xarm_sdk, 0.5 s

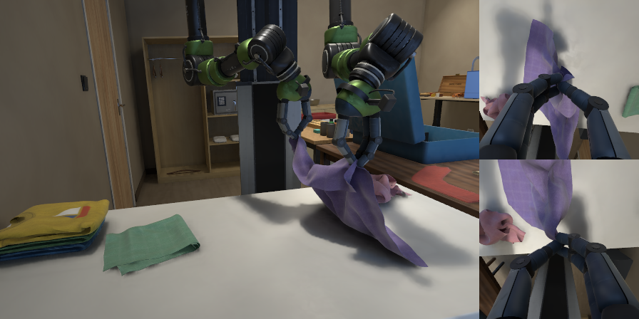R 312 78 1018, 1 0 -100, 34 -94 0, 0, tips 0 -4 144, 12 4 146, -12 3 146. L 507 191 995, 1 0 -100, 36 -93 0, 0, tips 0 6 145, 12 -3 146, -12 -5 147. Base. Camera 1127 37 1149, -96 -13 -24, -12 99 -4
right.set_servo_cartesian([311.7, 78.2, 1017.7, 179.8, -0.4, 19.8])
right.set_gripper_position(0)
right.move_thumb(0.0, -4.1, 144.0)
right.move_index(11.5, 3.8, 145.9)
right.move_middle(-11.5, 2.6, 145.9)
left.set_servo_cartesian([507.0, 190.5, 994.8, 179.8, -0.5, 21.0])
left.set_gripper_position(0)
left.move_thumb(0.0, 5.9, 145.0)
left.move_index(11.5, -3.4, 146.2)
left.move_middle(-11.5, -4.9, 146.7)
base.move(0.0, 0.0, 0.0)

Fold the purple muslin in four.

right.set_servo_cartesian([337.3, 28.7, 1073.1, 175.9, -6.6, 18.9])
right.move_thumb(0.0, 17.2, 130.9)
right.move_index(11.5, -13.3, 136.8)
right.move_middle(-11.5, -15.1, 136.6)
left.set_servo_cartesian([532.3, 164.2, 1052.2, 175.4, -5.5, 29.2])
left.move_thumb(0.0, -18.0, 131.0)
left.move_index(11.5, 14.8, 136.8)
left.move_middle(-11.5, 14.7, 136.6)
